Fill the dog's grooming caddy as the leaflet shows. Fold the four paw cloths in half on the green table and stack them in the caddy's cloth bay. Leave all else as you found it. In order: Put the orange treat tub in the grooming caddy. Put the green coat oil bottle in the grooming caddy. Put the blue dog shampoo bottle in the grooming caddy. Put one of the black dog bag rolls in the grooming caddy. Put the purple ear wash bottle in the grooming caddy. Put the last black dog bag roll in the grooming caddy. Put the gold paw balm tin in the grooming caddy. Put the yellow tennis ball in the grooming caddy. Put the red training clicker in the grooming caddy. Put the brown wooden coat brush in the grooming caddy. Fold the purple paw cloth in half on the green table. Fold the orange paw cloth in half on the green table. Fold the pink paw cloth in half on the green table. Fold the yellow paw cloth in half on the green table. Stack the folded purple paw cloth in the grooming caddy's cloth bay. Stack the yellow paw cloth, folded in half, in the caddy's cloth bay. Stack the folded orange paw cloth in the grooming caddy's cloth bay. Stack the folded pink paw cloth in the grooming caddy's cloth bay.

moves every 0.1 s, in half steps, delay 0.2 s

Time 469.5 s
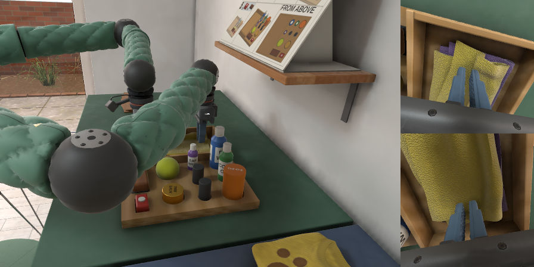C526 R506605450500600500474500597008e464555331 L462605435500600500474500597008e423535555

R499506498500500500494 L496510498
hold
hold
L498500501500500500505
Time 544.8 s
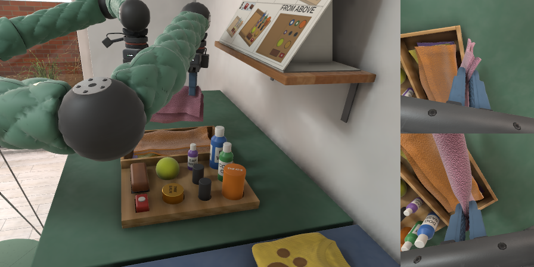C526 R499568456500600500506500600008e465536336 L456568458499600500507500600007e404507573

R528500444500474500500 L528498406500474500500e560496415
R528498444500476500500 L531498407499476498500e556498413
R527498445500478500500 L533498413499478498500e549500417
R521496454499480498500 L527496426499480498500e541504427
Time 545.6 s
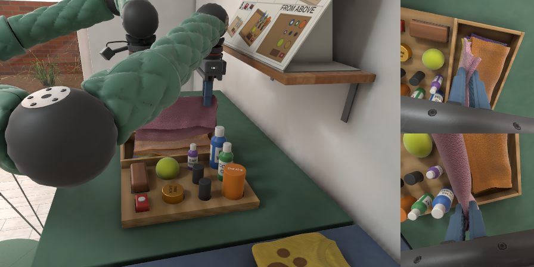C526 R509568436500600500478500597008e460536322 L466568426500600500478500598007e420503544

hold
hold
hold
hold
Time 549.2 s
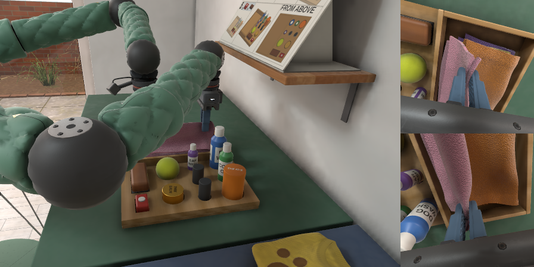C526 R508591444500600500475500597008e462548326 L465591433500600500475500597007e422514550

R492514524e510506527 L491516527
R492516524 L491516523
R491516523 L491516523e497516514
R491514520 L493514519
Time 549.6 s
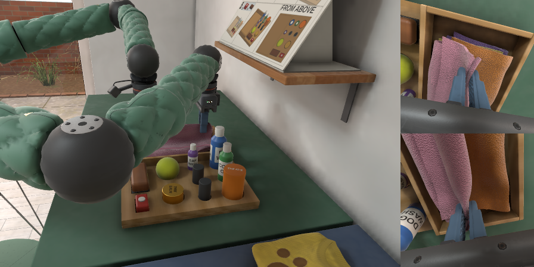C526 R507595448500600500475500597008e463548329 L464595438500600500475500597007e420516553

R492512514 L494514513
R496508509 L495510508
R497502507 L497502507
hold
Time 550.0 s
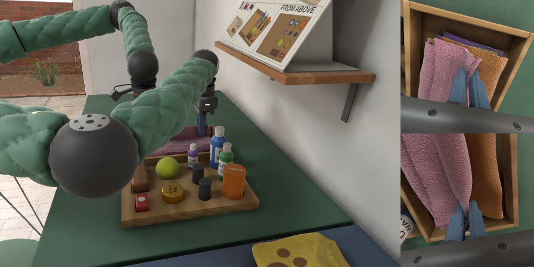C526 R506598452500600500475500597008e464549333 L463599441500600500475500597007e419518557

R497498502
hold
hold
hold
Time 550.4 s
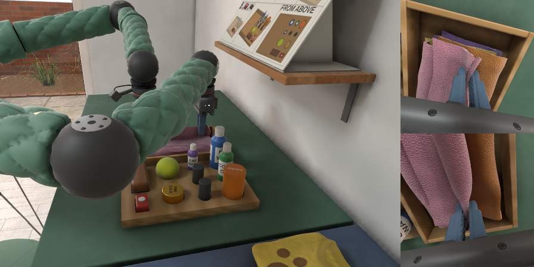C526 R506599452500600501475499597008e465550333 L463599441500600500475500597007e419518557

R495494510500500500516 L495496510500498500516
R493492519500500500536 L493494519500500500537
R490490525 L490492525
R490490525499500498527 L490490525500500500523
R491486520 L491486520
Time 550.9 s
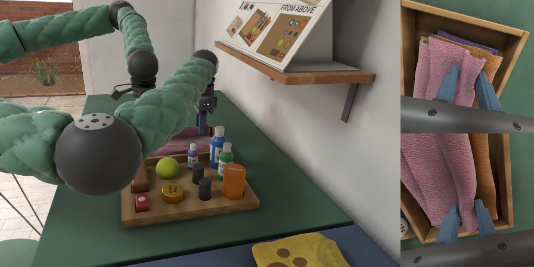C526 R505598456500600501475499597044e465549336 L462598445500600500475500597044e417518560

R494482513 L495482515
R497476507 L497478507
R498472504 L497472502
R497472502 L497472499e501494497
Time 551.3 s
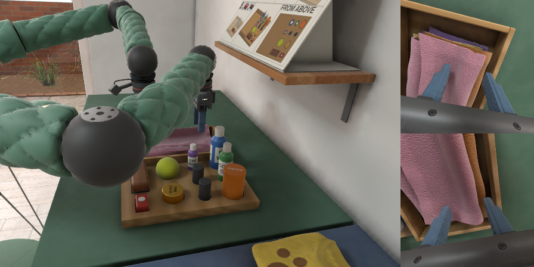C526 R504595458500600500475500597052e466548338 L462595448500600500475500597052e415517562

R497476502 L498476501e501494497
R498484501 L498484501
hold
hold
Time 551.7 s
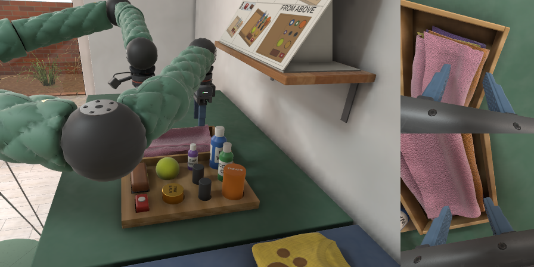C526 R504591459500600500475500597052e466546338 L462591448500600500475500597052e414514562

hold
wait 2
R494492499 L495492503
R492486498 L492488505
R488474496 L486478509
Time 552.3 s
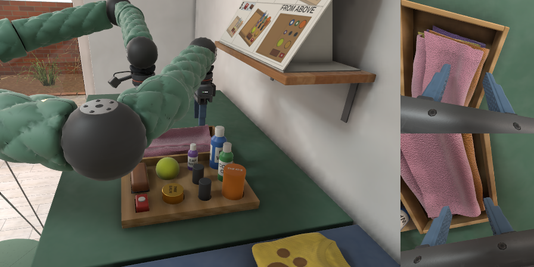C526 R504591459500600500475500597052e466546338 L462591448500600500475500597052e414514563

R484462494 L483468511
R479450490 L478456514
R476440484 L472450520500500500503
R472436478 L466448529e472482530
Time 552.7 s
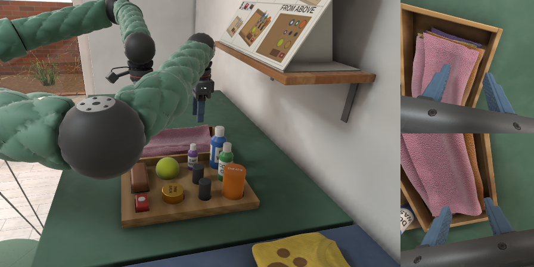C526 R502585457500600500475500597052e465543336 L459586449500600500475500597052e411511565

R469438470 L461456536500502500508e468484535
R467444455 L458464546e461494546
R463452441 L454474555500504500505e457504551
R463464426 L455482559500504500500e453508553
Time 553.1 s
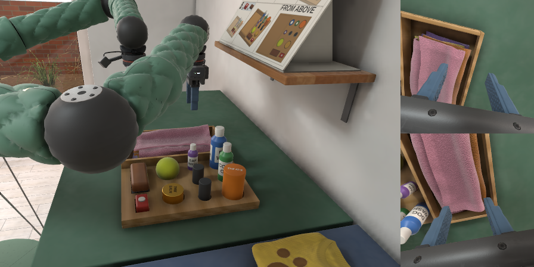C526 R497574453501600500475500597052e464538332 L454577455500600500475500597060e406507570

R463472419 L453486560500504500506e450510555
R463480415 L453486560500504500500e449512554
R462482413501500502503 L452486563500506500506e444512554
R460482414 L454486562501506502500e445512551
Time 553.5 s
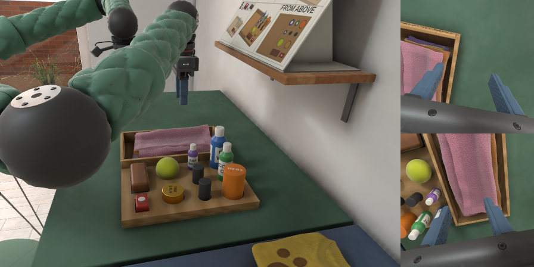C526 R488566436501600500475500597052e456536314 L443573468501600499478501598071e392506585

R458484411498498501506 L452488563501504502505e442516551
R455486415498496501500 L453488560500504500500e439516550
R454488416498496501509 L452488563500504500506e437516547
R448490417498494501500 L452488566501506502500e435516546
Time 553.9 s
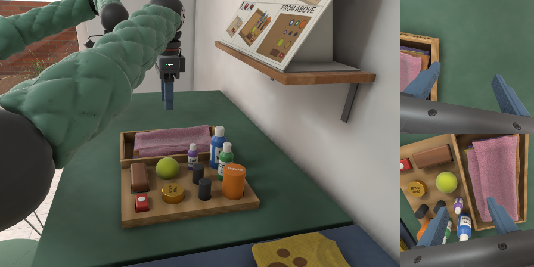C526 R480563418501600501474500597060e446536297 L434571481501600500482501598082e379508597

R444494419498492501511 L452488563501506502506
R445496421500492500500 L454488562500504500500
R444496422500492500510 L454488562500504500506
R444496422499492503500 L452488563500504500500
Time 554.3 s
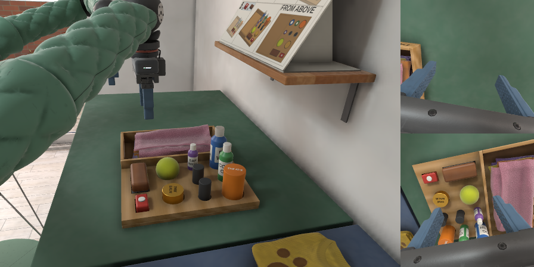C526 R470562402500600500470500595080e437537284 L426569493500600500486500599094e367510605

R442498420499490503511 L452486563501504502505e424518536
R442498420498490501500 L451486564501504502500
R443498425498492501507 L455486559500504500504
R451498434498494501500 L462490552500504500500
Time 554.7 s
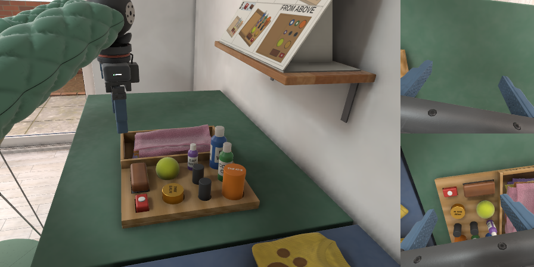C526 R458562386500600501464499593101e422540269 L417567506500600499488501599105e350514614

R462498448498494501500 L470492543
R476498466 L479494527501502502500
R484498479500498500500 L486496519
hold
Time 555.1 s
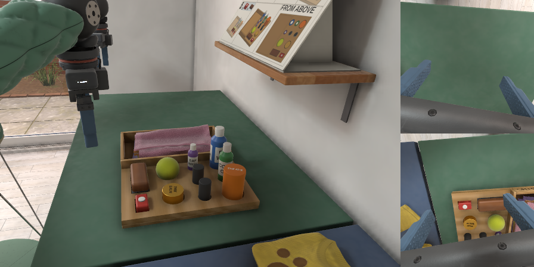C526 R448562372500600500459500591108e406541258 L409565517501600499491501600109e335519619

hold
hold
hold
hold
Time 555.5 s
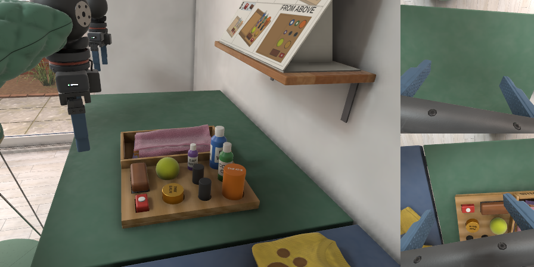C526 R446562369500600500458500591108e403542256 L408564519500600500492500600109e333520620

hold
L497498499
hold
hold
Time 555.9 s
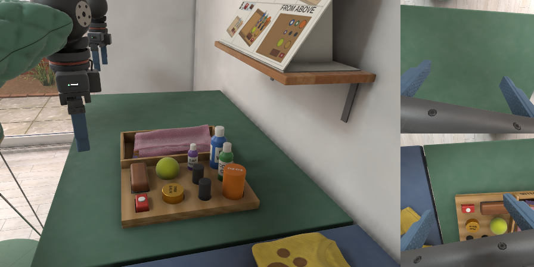C526 R446562369500600500459500591108e403542256 L408564519500600500492500600109e333520620

hold
hold
hold
hold
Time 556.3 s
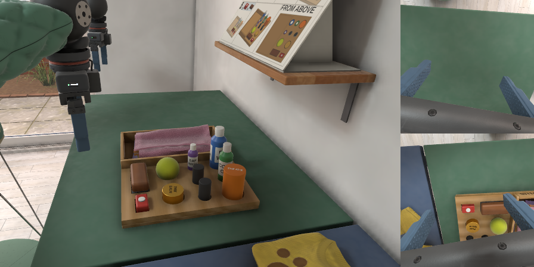C526 R446562369500600500459500591108e403542256 L408564519500600500492500600109e333520620

done
